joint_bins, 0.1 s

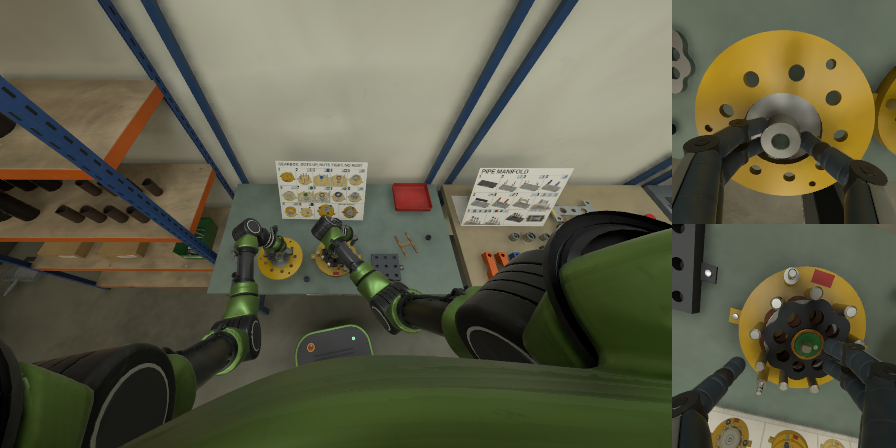R joints -24 9 74 -39 -93 -75, 490 -112 914, 0 0 -100, -19 98 0, 80, tips 0 -49 145, 12 48 147, -12 48 146. L joints 0 8 78 38 -93 79, 497 158 922, 1 3 -100, -18 -98 -3, 30, tips 0 23 144, 12 -24 146, -12 -25 147. Torso joints 839. Base. Head -11 60. Camera 101 -10 1827, 49 -9 -87, -19 -98 0

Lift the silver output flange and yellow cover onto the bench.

128 128 128 128 128 128 163 128 128 128 128 128 128 128 128 128 128 129 121 128 133 124 31 128 131 131 128 125 130 128 126 130 128 128 128 128 128 128
